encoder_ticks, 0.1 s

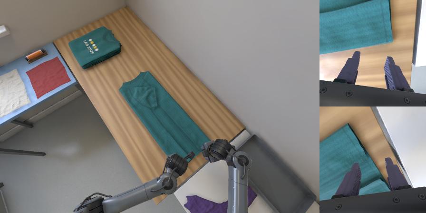R joints -19 -1 14 107 -68 -86 -55, 280 -254 87, 0 0 -100, -94 -34 0, 50. L joints -2 3 -68 92 36 -89 142, 214 -71 86, 0 0 -100, -94 -34 0, 50. Torso joints 629. Base. Head 2 69. Camera 216 2 936, 36 1 -93, 3 -100 0
1836,2040,2206,3261,1277,1072,1417,50,2028,2079,1274,3099,2461,1038,3661,50,629,0,0,2048,2070,2830

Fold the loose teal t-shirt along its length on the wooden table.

1837,2040,2206,3261,1277,1072,1417,50,2030,2079,1273,3098,2461,1037,3661,50,629,-4,-40,2116,2070,2830
